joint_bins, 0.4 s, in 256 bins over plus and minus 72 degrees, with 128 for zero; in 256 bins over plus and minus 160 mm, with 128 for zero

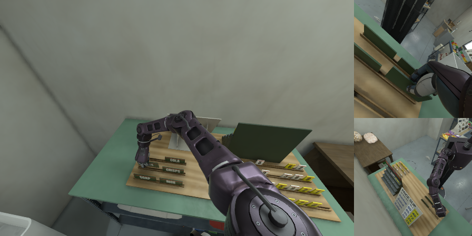R joints 80 25 -117 56 132 -70 -118, 502 -130 80, 8 -7 -99, -70 71 -11, 0, tips 13 34 105, 20 46 105, 5 46 105, -8 33 52, -17 33 46. Torso joints 790. Base. Camera 121 -53 683, 63 -46 -63, -59 -81 0

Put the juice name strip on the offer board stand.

136 133 130 138 127 125 135 0 128 128 128 128 129 128 128 128 128 128 128 126 128 129 126 128 128 128 128
